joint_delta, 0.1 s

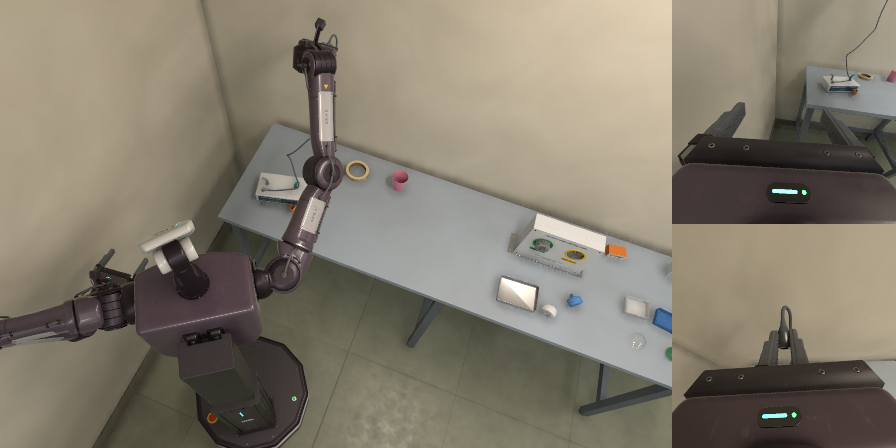R joints 116 35 -62 35 -70 -48 -84, 731 -486 693, 73 -46 -51, -54 -84 0, 15. L joints 31 105 -107 137 48 10 -128, 357 268 251, 86 -45 -26, -47 -88 -1, 110. Torso joints 874. Base. Camera -440 -202 1735, 46 -14 -88, -23 -97 4

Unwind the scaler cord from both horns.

R513536495492488487498485 B500500500
